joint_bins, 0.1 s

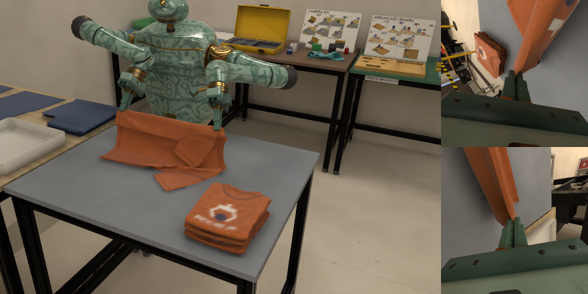R joints 132 5 -106 106 -138 94 -13, 553 40 146, 66 0 -75, 75 0 66, 3. L joints 94 79 -67 125 84 -103 -6, 555 423 152, 63 31 -72, -75 -1 -66, 4. Torso joints 180. Base. Camera 1633 915 686, -81 -36 -45, -42 91 3

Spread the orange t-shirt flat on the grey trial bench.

126 127 128 133 128 129 133 5 125 132 126 133 128 129 130 2 128 128 128 128
